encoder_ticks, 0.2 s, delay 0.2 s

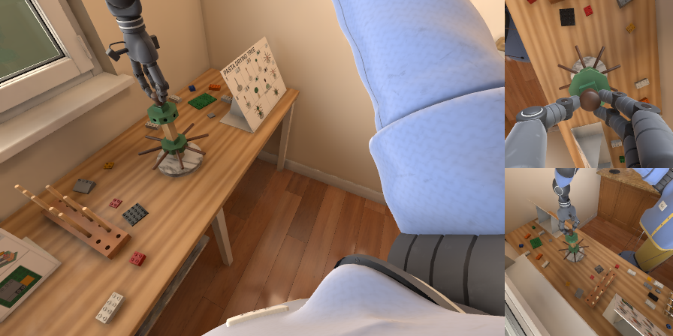R joints 116 17 -108 88 -81 24 139, 823 -17 311, 1 -2 -100, 94 35 1, 24, tips 0 -25 176, 15 25 177, -15 19 177. Torso joints 586. Base. Camera 129 -35 688, 59 -26 -76, -40 -91 0
3368,2241,815,3050,1123,2319,3624,24,0,-25,176,15,25,177,-15,19,177,586,0,0,2048

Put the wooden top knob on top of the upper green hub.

3355,2243,839,3050,1101,2304,3872,9,0,-5,168,15,6,171,-15,8,174,587,0,0,2048
